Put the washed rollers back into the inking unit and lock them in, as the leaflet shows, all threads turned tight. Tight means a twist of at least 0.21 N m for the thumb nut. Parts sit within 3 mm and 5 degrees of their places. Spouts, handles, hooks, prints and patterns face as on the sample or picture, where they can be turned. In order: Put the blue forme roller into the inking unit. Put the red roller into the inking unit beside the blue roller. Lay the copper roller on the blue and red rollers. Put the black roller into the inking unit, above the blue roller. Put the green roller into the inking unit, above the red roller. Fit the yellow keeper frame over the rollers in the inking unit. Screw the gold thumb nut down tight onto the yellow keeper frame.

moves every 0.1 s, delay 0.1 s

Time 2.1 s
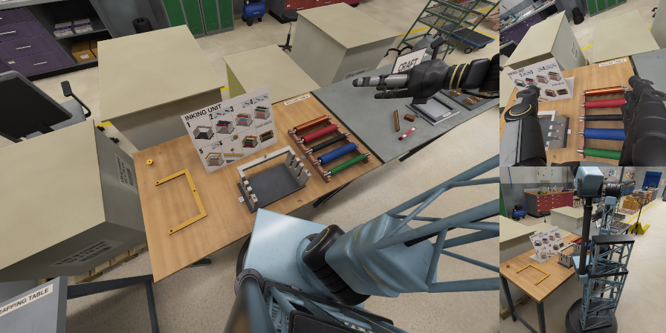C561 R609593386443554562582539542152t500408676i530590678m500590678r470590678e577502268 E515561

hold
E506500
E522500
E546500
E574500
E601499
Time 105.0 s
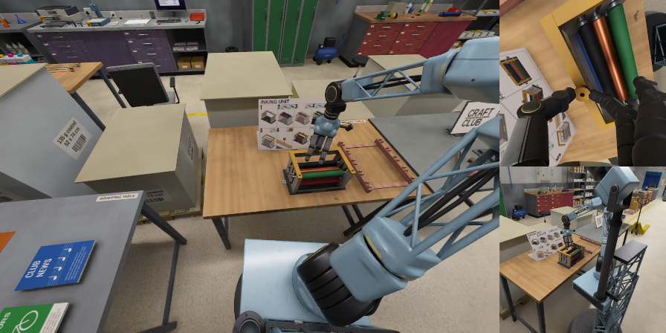C552 R584649400499600500454499411021t500476675i530597676m500520677r470595676e608522302 E503552

R499501500500551501500i500499500
R499501500501550501500
R499501500500549501500
R499501499500549501500e482494502
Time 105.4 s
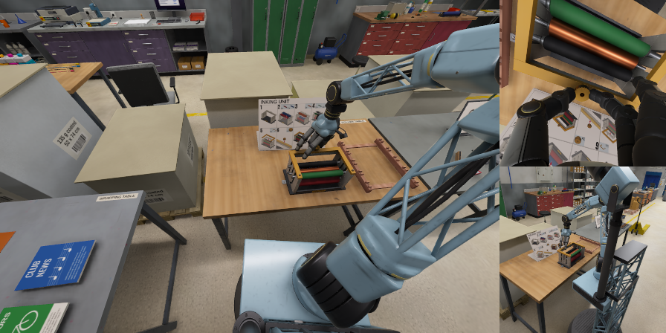C552 R584649400498600500406499465021t500476675i530596676m500520677r470594676e598518302 E503552

R499501499500549501500
R499501499500548500500
R499501499500547500500
R499501499500547501500
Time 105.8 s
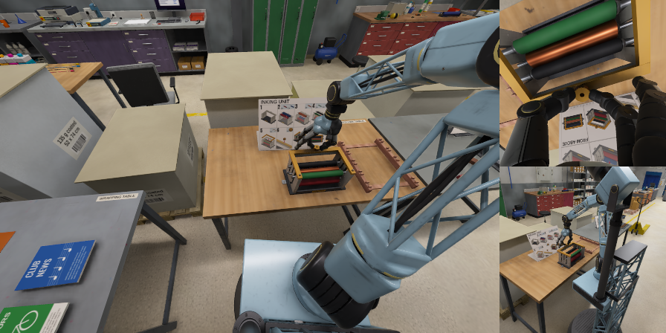C552 R584649400499600501406498535021t500476675i530596676m500520677r470594676e590515303 E503552

R499501499500547501500
R499501499500547501500
R498501499500546500500
R498501499500545500500
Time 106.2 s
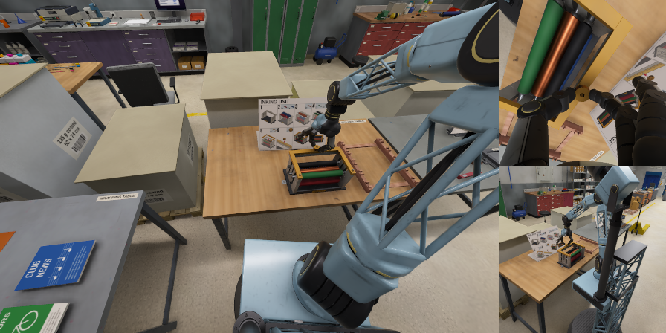C552 R585649400499600502450498586021t500476675i530596676m500520677r470594676e583513303 E503552

R498501499500545500500
R499501499500545501500
R499501499500545501500e492499502
R498501499500545500500
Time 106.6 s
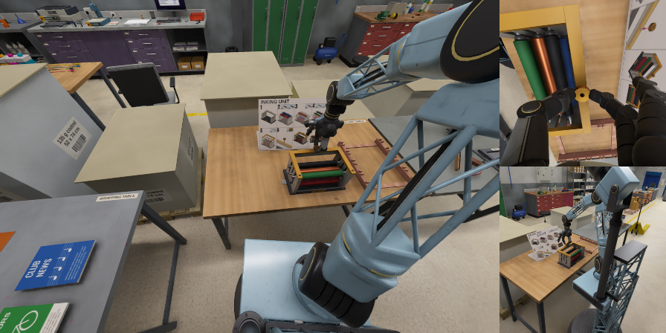C552 R585649400500600502513498599021t500476675i530596676m500520677r470594676e577512304 E503552

R498501499500545500500
R498501499500545500500
R498501499500545501500
R498501499500545500500
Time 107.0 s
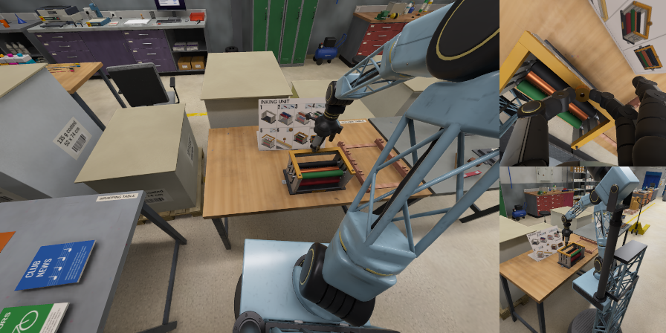C552 R585650400501600502571498570021t500476675i530596676m500520677r470594676e572512305 E503552

R498501499500545500500
R498501499500545500500
R498501499500545501500
R498501499500545501500
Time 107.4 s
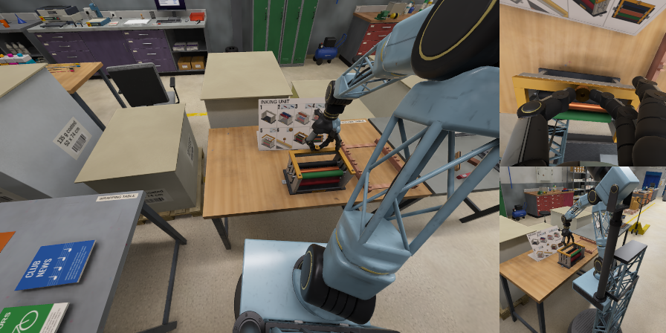C552 R585650400502600501599498511021t500476675i530596676m500520677r470594676e568512306 E503552

R498501499500545500500
R498501499500545500500e494501504
R498501499500545500500
R498501499500545501500
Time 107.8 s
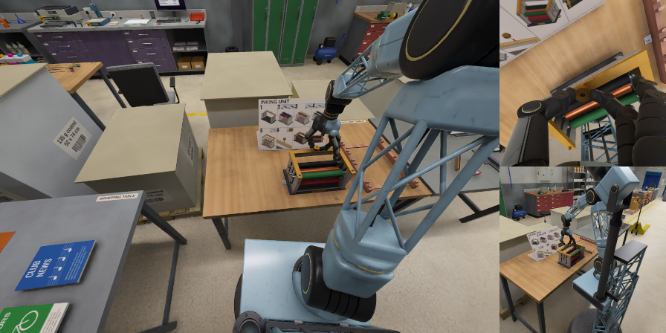C552 R585650400502600500585498448021t500476675i530596676m500520677r470594676e565512307 E503552

R498501500500545501500
R498501500500546501500
R498501499500546501500
R498501499500545500500
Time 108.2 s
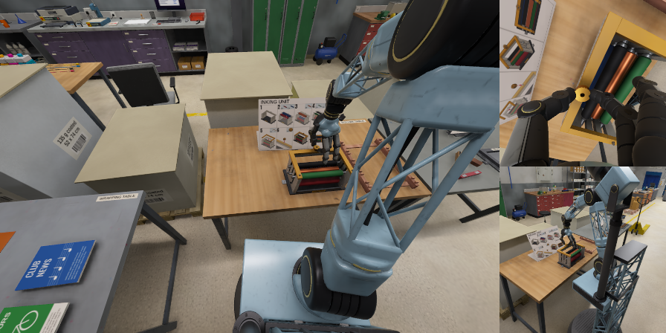C552 R585650400501600499535499406021t500476675i530596676m500520677r470594676e561512309 E503552

R498501500499534500500
R498501500499520500500
R499501499500512501500
R498501499500509500500
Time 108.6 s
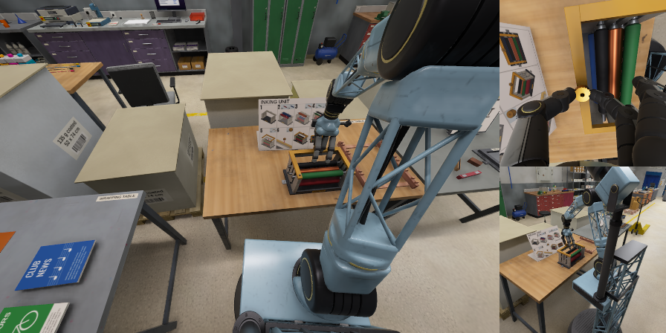C552 R585650400500600498492498400021t500476675i530596676m500520677r470594676e558512310 E503552

R498502499500509500500e494501502
R498502499500509500500e486502505
R498502499500509500500e479503507
R498502499499508500500e475504509
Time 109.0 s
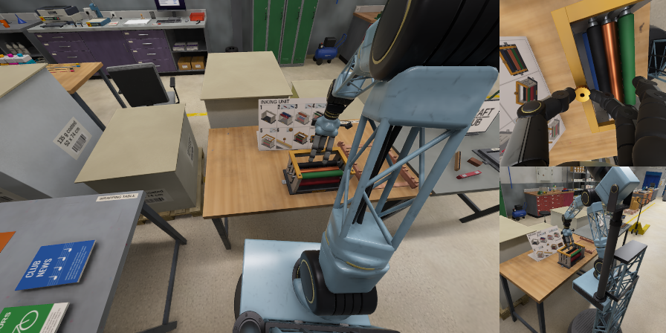C552 R585650400500600499478499403020t500476675i530596676m500520677r470594676e555513311 E503552

R498503499499508501500e474506509
R499503499500509500500e473506509
R499503499500509500500e472507509
R498503499500508500500e473508510
